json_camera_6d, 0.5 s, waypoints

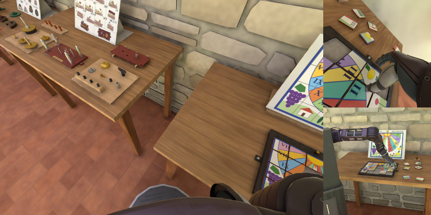R 611 335 430, -7 53 85, 83 50 -25, 63, tips 13 1 105, 20 77 106, 6 77 105, -8 34 56, -18 33 50. Base. Camera 1433, 0 -56 -83
{"arm": {"position": [0.611, 0.335, 0.430], "rotation": [0.557, -0.685, 0.470, 0.828, 0.503, -0.249], "gripper": 0.063, "thumb": [0.013, 0.001, 0.105], "index": [0.020, 0.077, 0.106], "middle": [0.006, 0.077, 0.105], "ring": [-0.008, 0.034, 0.056], "little": [-0.018, 0.033, 0.050]}, "base": [0.000, 0.000, 0.000]}

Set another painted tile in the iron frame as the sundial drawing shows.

{"arm": {"position": [0.607, 0.305, 0.436], "rotation": [0.533, -0.697, 0.479, 0.845, 0.465, -0.263], "gripper": 0.075, "thumb": [0.013, -0.005, 0.105], "index": [0.020, 0.083, 0.106], "middle": [0.006, 0.083, 0.105], "ring": [-0.008, 0.034, 0.055], "little": [-0.018, 0.033, 0.050]}, "base": [0.000, 0.000, 0.000]}
